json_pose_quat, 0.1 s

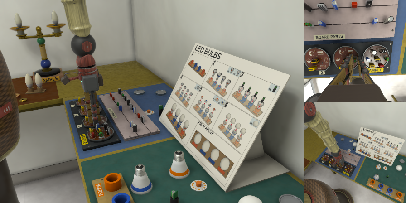R 385 226 824, 1 0 -100, 46 -89 0, 13. Base. Camera 735 -705 1286, -13 91 -39, 99 11 -6
{"arm": {"position": [0.385, 0.226, 0.824], "rotation": [0.002, 0.972, 0.235, 0.003], "gripper": 0.013}, "base": [0.000, 0.000, 0.000]}

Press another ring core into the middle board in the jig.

{"arm": {"position": [0.385, 0.226, 0.837]}}
